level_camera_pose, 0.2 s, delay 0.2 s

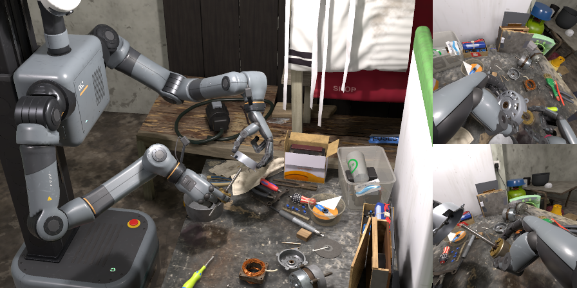R -33 1098 1373, 60 73 33, 48 -1 -88, 23, tips 19 20 124, 26 73 125, 6 45 63, -14 43 57. L 52 1008 1446, -57 66 -49, -82 -47 31, 67, tips 17 -6 123, 27 -89 125, 6 -89 124, -14 -43 56. Camera 1251, -2 55 83, 100 4 0
R492775593560573533548499412023t500500500i500500500m500500500r500500500 L513752612443566451418453531067t500500500i500500500m500500500r500500500

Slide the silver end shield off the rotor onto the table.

R490774591559574532549499413008t508543484i497458481m500500501 L513754612446569453416455530052t501483499i499509500m500508499r500501500
